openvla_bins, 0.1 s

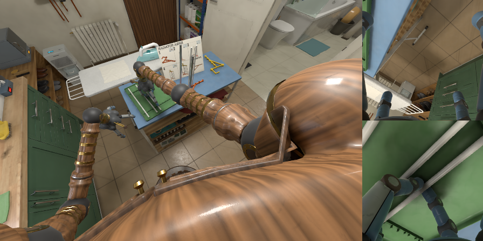R -282 -224 1067, 0 48 88, 79 -53 29, 2, tips 0 -11 177, 140 0 162, 0 11 177, -140 0 162. L -443 9 851, -10 11 99, 36 93 -7, 195, tips 0 110 179, 110 0 179, 0 -110 179, -110 0 179. Base. Camera 854, 0 -48 -88

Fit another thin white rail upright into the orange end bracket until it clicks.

128 122 119 128 128 128 0 128 132 124 128 128 128 128 122 121 128 128 128 128 128 128 128 128 128 255 128 128 128 128 128 128 128 128 128 128 128 128 128 128 128
